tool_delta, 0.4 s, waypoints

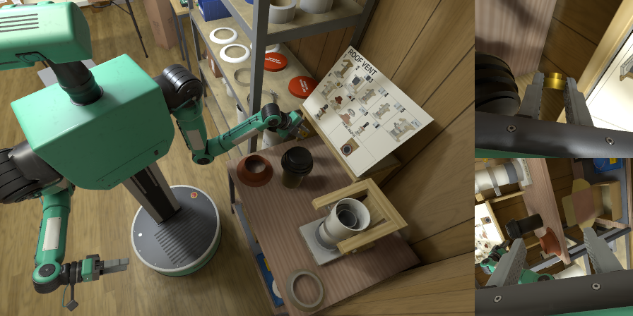R -401 891 154, 87 44 24, -43 90 -8, 68. L 284 831 681, 76 65 7, 59 -73 35, 24. Base. Camera 1813, -1 83 55, 100 1 0

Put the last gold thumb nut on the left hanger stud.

R500500501 L381485486503476536476 B500500500
